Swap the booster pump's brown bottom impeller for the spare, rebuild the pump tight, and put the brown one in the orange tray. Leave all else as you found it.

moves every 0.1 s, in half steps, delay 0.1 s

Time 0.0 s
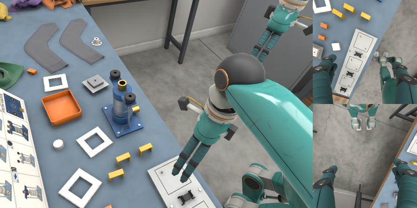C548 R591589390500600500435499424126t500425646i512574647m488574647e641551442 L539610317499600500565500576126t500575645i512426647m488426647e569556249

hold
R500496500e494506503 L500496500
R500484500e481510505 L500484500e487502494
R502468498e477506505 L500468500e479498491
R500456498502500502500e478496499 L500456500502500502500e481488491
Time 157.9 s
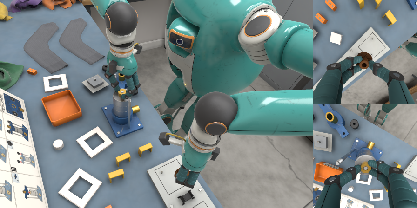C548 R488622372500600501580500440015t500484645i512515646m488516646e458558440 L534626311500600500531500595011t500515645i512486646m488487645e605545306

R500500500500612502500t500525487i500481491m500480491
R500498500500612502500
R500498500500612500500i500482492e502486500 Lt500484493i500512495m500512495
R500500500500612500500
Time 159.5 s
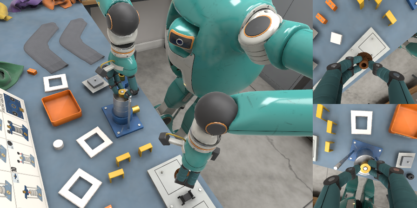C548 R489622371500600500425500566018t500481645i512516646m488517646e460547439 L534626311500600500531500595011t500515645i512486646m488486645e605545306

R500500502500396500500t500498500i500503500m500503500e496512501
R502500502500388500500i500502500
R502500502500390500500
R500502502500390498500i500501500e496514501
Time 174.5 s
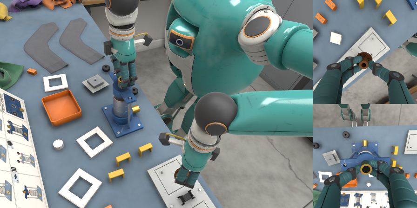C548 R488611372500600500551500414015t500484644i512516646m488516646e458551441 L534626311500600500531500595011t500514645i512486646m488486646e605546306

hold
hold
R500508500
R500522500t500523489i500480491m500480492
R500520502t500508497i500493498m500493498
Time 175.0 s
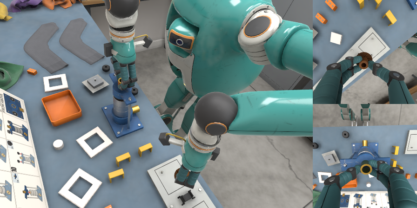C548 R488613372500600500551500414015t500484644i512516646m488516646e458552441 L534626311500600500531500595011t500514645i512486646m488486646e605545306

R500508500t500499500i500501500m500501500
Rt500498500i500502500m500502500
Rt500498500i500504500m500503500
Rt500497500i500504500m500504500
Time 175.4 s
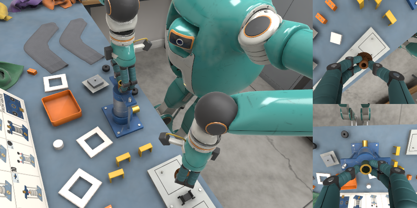C548 R488614372500600500551500414020t500481645i512518646m488518646e458553441 L534626311500600500531500595011t500514645i512486646m488486646e605545306

Rt500493500i500507500m500507500
Ri500505500
Rm500504500
R500498500t500498501
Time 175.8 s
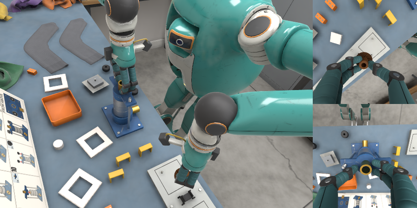C548 R488615372500600500551500414033t500475645i512524646m488524647e458553440 L534626311500600500531500595011t500514645i512486646m488486646e605546306

R500484500
R500468500500498500500t500497500i500503500m500503500
R500458502500496500500t500497500e506472503
R499458504500492500500e506470503
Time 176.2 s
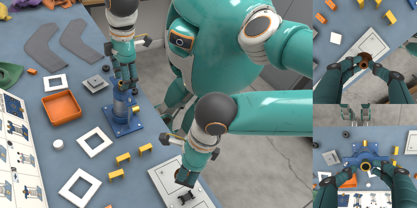C548 R488610372500600500552500415037t500473645i512526646m488526647e458552441 L534626311500600500531500595011t500514645i512486646m488486646e605546306

R501466506500482500500
R505480511502472500500
R506490517500466500500
R507502523500464500500
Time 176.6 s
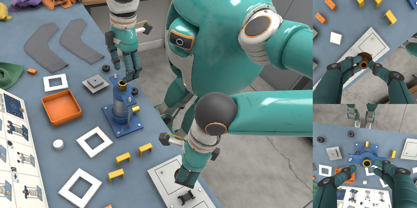C548 R489604374500600500565500424040t500471645i512528646m488528647e458547442 L534626311500600500531500595011t500514645i512486646m488486646e605546306

R506516531500466500500
R507524535500466500500
R511534540500464500500
R512540542500464500500
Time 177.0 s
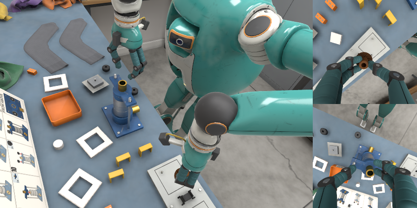C548 R491608381500600500583500444040t500471645i512528646m488528647e455550446 L534626311500600500531500595011t500514645i512486646m488486646e605545306

R512546544502466498500
R512548546502466498500e485522524
R512552546500466500500
R510552542500466500500
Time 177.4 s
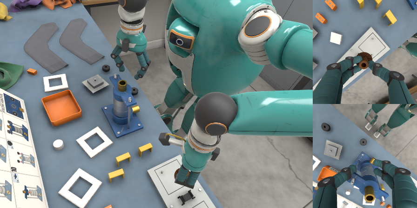C548 R493618391500600500595500468040t500471645i512528646m488528647e452555451 L534626311500600500531500595011t500514645i512486646m488486646e605546306

R511554540500466500500
R511556538500466500500
R510556530500464500500
R507552523500464500500
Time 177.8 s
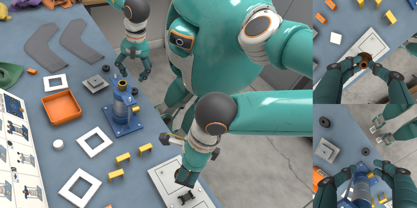C548 R496630399500600500600500494040t500471645i512528646m488528647e449562456 L534626311500600500531500595011t500514645i512486646m488486646e605545306

R504544517500466498500
R503538510500468498500
R501530506500472500500
R501522504500478500500
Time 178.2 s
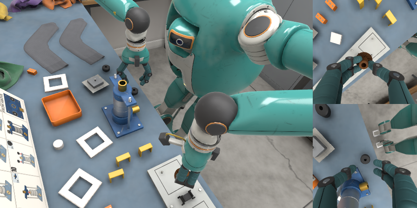C548 R497640402500600500598500520040t500471645i512528646m488528647e448569458 L534626311500600500531500595011t500514645i512486646m488486646e605545306

R502514502500486500500
R500508500
hold
hold
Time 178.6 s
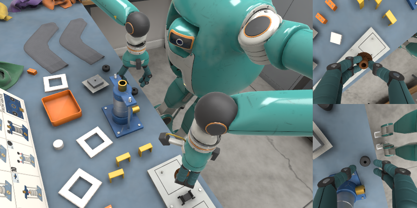C548 R497642403500600500596500528040t500471645i512528646m488528647e448571458 L534626311500600500531500595011t500514645i512486646m488486646e605545306

hold
R500516500
R500532500
R498538500
R498536500t500504500i500496500m500496500
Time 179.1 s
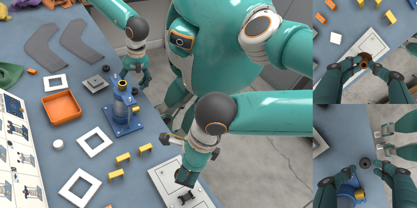C548 R497647403500600500596500528040t500471645i512528646m488528647e448573458 L534626311500600500531500595011t500514645i512486646m488486646e605546306

R500526500t500508500i500493500m500493500
R500512500t500508498i500494499m500493499
Rt500502500i500498500m500497500
Rt500504500i500496500m500495500
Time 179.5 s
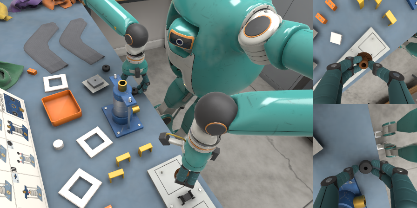C548 R496651403500600500596500528028t500478645i512522646m488522646e449577458 L534626311500600500531500595011t500514645i512486646m488486646e605545306

Rt500498501m500501500
Ri500496500m500501500
R500498500t500509497i500494498m500493498
R500488500500496500500t500522491i500486495m500483494
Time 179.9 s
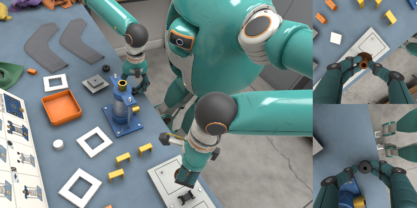C548 R496651403500600500596500528028t500476646i512520647m488522647e449577458 L534626311500600500531500595011t500514645i512486646m488486646e605545306

R500474500500490500500t500524490i500486494m500482494
R500462498500478500500i500485494e499464496
R500452498500468500500t500522490i500483493m500482493
R499440496500464500500i500482493
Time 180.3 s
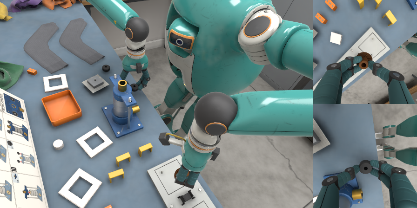C548 R497645402500600500592500539023t500480644i512520646m488519646e448572458 L534626311500600500531500595011t500514645i512486646m488486646e605546306

R499432492500462500500t500523490m500481493
R500428486502462500500t500523489i500481493
R501426482502462500500t500524489
R500428474500462500500i500480492m500480492
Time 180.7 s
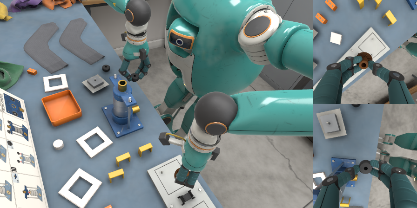C548 R496630400500600500577500564022t500480644i512520646m488519646e448563457 L534626311500600500531500595011t500514645i512486646m488486646e605545306

R499430467500464500500t500525488i500478491m500483493
R500434460500464500500i500476490m500487495
R499442451500462500500t500525488i500474489m500490496
R498450441500462500500i500473489m500491497
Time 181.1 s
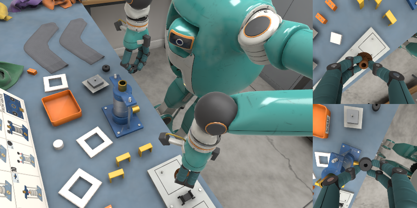C548 R496615392500600500556500583018t500482644i512523647m488511643e451554453 L534626311500600500531500595011t500514645i512486646m488486646e605546306

R499458435500464500500i500472488e526480457
R500468431500464500500t500524488e531484454
R498476427498462500500m500492497e533492450
R498482427498462500500
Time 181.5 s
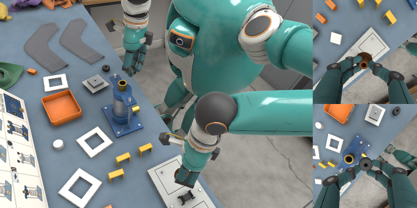C548 R496606378500600501531499595018t500482644i512523647m488511644e457550443 L534626311500600500531500595011t500514645i512486646m488486646e605545306

R497484433500462500500
R498490441498462502500t500526487i500470487m500491497
R499496451498464502500
R499504465498468500500
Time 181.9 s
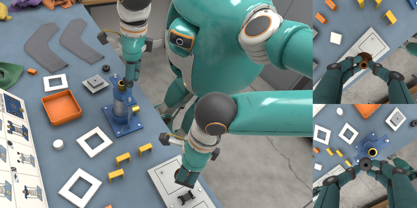C548 R495604364500600500503500600018t500483644i512523647m488511644e464551433 L534626311500600500531500595011t500514645i512486646m488486646e605546306

R499510478500474500500
R500510488500486500500t500524488i500471487m500493497
R501506496
Rt500523489m500494498
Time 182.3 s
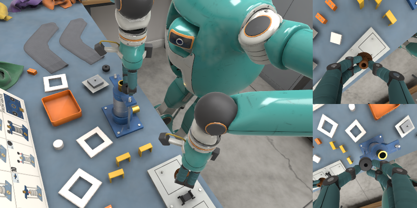C548 R495605360500600501487499599018t500483644i512523647m488511644e467552429 L534626311500600500531500595011t500514645i512486646m488486646e605545306

hold
R500500500
hold
R500502500
R504508501
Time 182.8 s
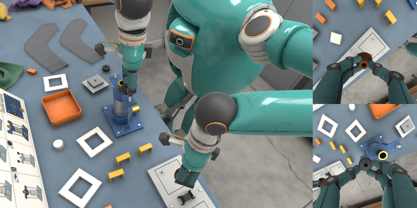C548 R495605360500600500488500599018t500482644i512523647m488511644e467553429 L534626311500600500531500595011t500514645i512486646m488486646e605545306

R506516501
R508522501
R508524501
R506524501e498506500
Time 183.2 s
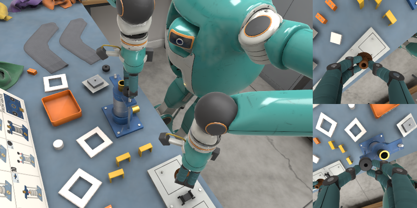C548 R496608360500600500488500599018t500482644i512523647m488511644e467554429 L534626311500600500531500595011t500514645i512486646m488486646e605545306

R502522500
R500514500t500522489i500472487m500495498
R500506500
hold
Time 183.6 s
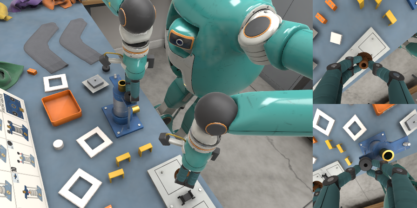C548 R497613360500600500488500599018t500482644i512522646m488511644e467556428 L534626311500600500531500595011t500514645i512486646m488486646e605545306

Rt500524488i500472487m500495498
Rt500525487i500471487m500494498
hold
R498502502t500520491i500477491m500495499
Rt500507498i500492498m500498500
Rt500499500i500501500m500501500
Rt500498500i500502500m500502500
Rt500497500i500503500m500504500
Rt500497500i500504500m500505500
R498502500t500493500i500506500m500514501
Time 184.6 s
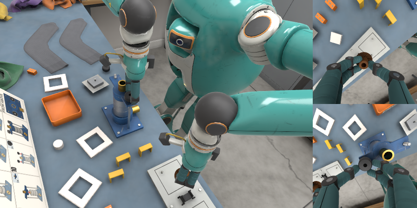C548 R497613360500600500488500599023t500479644i512525646m488513644e467556428 L534626311500600500531500595011t500514645i512486646m488486646e605546306

Rt500492501i500503501m500517502
Rt500495501i500501501m500512502
Rm500505501
Ri500499500
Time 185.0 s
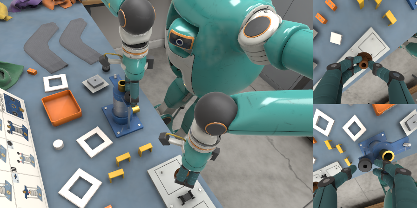C548 R497613360500600500488500599040t500471645i512529647m488528646e467556428 L534626311500600500531500595011t500514645i512486646m488486646e605546306

R494498499
R488498498t500504500i500495500m500497501
R490498499t500510500i500489500m500489500
Rt500509498i500493499m500494499
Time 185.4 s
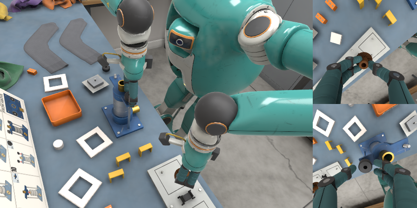C548 R496613360500600500487500599039t500472646i512527647m488528646e467556429 L534626311500600500531500595011t500514645i512486646m488486646e605545306

Rt500521493i500484495m500484495
Rt500529485i500477490m500478491
Rt500528486i500478491
Rt500528486i500478491m500479492
